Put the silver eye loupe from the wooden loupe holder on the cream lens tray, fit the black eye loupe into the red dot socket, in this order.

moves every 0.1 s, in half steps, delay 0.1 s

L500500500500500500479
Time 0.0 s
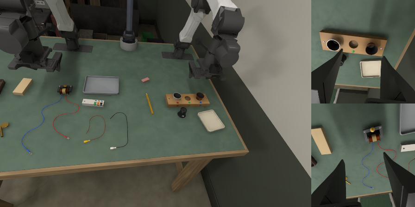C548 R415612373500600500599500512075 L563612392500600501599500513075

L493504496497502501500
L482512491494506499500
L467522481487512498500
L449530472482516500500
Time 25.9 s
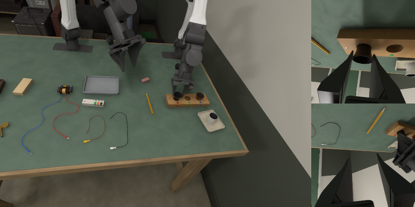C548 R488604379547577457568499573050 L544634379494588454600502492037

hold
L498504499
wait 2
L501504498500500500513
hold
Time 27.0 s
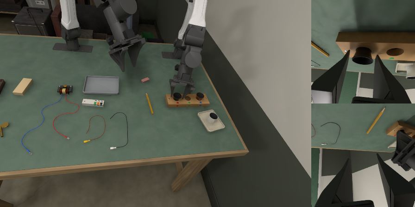C548 R488604379547577457568499573050 L544635379495589454600502492050

L501450503497500501500
L502438510496500500500
L502432519493500501500
L503436526491500500500
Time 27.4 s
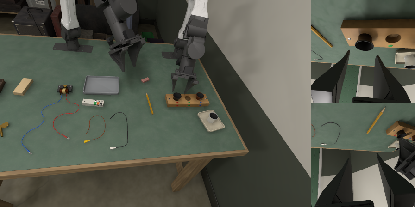C548 R488604379547577457568499573050 L544626380494587452600502492050

L501446530488500501500
L502464523491500500500
L501482516496500500500
hold
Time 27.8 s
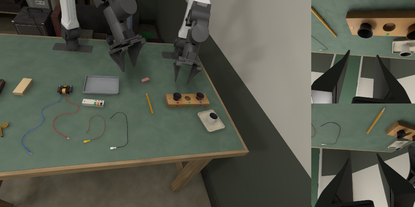C548 R488604379547577457568499573050 L545617384494584446600502491050

hold
hold
hold
hold
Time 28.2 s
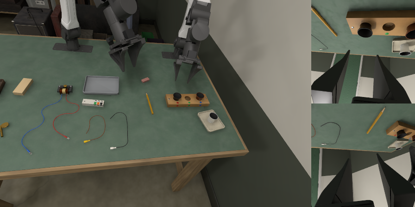C548 R488604379547577457568499573050 L545616385494584446600502491050

hold
hold
hold
hold
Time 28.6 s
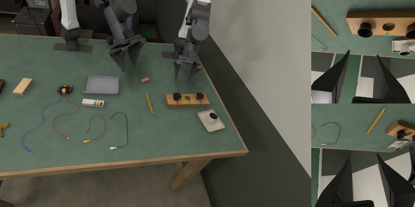C548 R488604379547577457568499573050 L545616385494584446600502491050

done
